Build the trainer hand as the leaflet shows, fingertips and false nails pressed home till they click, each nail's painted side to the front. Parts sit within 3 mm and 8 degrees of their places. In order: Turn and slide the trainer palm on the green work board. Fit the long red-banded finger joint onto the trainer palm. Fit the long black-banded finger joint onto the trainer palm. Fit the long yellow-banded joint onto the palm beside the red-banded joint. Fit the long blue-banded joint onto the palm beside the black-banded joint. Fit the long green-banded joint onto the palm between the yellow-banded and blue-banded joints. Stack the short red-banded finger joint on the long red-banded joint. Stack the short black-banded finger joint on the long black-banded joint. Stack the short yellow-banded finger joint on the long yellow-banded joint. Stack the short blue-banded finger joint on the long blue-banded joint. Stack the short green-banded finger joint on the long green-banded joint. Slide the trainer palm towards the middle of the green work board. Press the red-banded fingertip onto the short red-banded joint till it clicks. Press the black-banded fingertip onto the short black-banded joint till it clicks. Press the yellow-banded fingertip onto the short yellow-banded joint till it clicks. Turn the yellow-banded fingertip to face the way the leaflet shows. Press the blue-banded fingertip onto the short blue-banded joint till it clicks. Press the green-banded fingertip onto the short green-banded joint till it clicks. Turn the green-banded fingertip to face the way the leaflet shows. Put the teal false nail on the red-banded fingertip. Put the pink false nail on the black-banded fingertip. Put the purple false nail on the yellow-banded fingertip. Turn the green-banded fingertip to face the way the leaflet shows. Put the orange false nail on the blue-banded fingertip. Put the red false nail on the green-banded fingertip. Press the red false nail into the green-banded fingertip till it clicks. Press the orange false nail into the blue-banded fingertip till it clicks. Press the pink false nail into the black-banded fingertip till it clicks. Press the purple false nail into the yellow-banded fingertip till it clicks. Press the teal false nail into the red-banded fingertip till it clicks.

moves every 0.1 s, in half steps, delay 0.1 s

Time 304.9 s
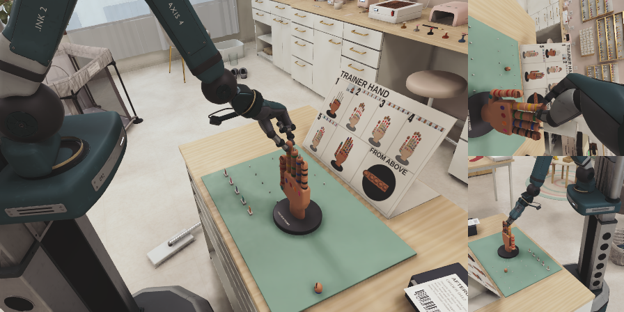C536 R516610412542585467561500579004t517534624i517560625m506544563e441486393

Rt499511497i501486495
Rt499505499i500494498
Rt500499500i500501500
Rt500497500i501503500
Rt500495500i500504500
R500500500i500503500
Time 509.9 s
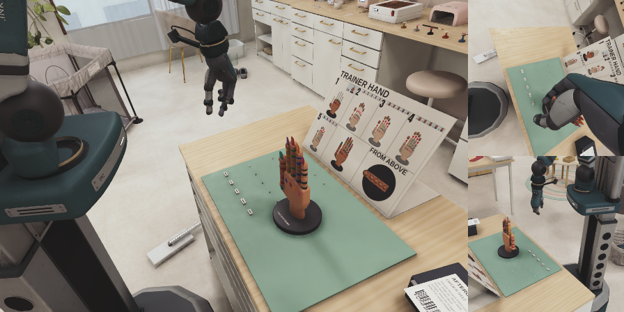C536 R474587422470585457555552565017t515525624i516569626m506543574e415473390

hold
hold
hold
hold
hold
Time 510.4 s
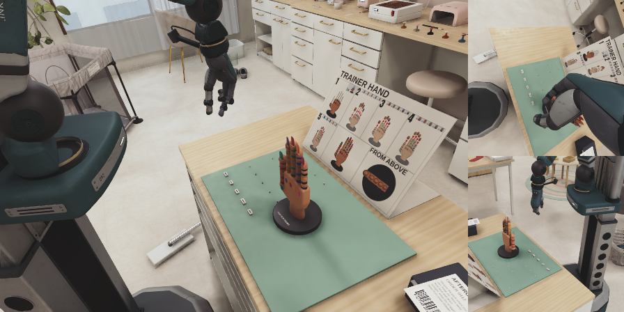C536 R474587422470585457555552565017t515525624i516569626m506543574e415473390

done
